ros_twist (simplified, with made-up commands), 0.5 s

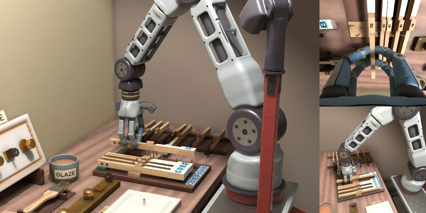R 746 -145 93, -1 0 -100, -3 100 0, 5, tips 19 -11 146, 18 11 147, -18 11 146, -18 -11 146. Camera 11 1376 708, 37 -89 -28, -92 -39 1

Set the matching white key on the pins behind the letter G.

twist: {linear: {x: 0.000, y: 0.000, z: -0.007}, angular: {x: 0.00, y: -0.01, z: -0.02}}
gripper: {position: 0.000}
thumb: {thumb_x: 0.000, thumb_y: 0.000, thumb_z: 0.000}
index: {index_x: 0.000, index_y: 0.000, index_z: 0.000}
middle: {middle_x: 0.000, middle_y: 0.000, middle_z: 0.000}
ring: {ring_x: 0.000, ring_y: 0.000, ring_z: 0.000}
